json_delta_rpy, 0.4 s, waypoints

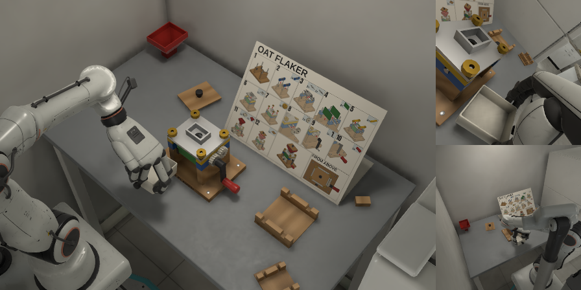R 354 -5 940, -13 4 -99, 13 -99 -6, 80, tips 22 15 177, 33 116 178, 9 116 178, -14 61 80, -31 60 72. Base. Camera -110 -724 2101, 45 43 -78, 67 -74 -2

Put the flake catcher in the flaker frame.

{"arm": {"position": {"x": 14.5, "y": -39.3, "z": -31.7}, "rotation": {"roll": -2.2, "pitch": -7.6, "yaw": -7.4}, "grip": 0.48, "thumb": {"thumb_x": 0.0, "thumb_y": 27.0, "thumb_z": -3.0}, "index": {"index_x": -1.0, "index_y": -14.3, "index_z": -1.1}, "middle": {"middle_x": 0.3, "middle_y": -13.1, "middle_z": -2.9}, "ring": {"ring_x": -0.2, "ring_y": 0.4, "ring_z": -0.4}, "little": {"little_x": 0.7, "little_y": -0.7, "little_z": -0.2}}, "base": {"forward": -0.1, "left": 0.1, "turn_left": 0.0}}
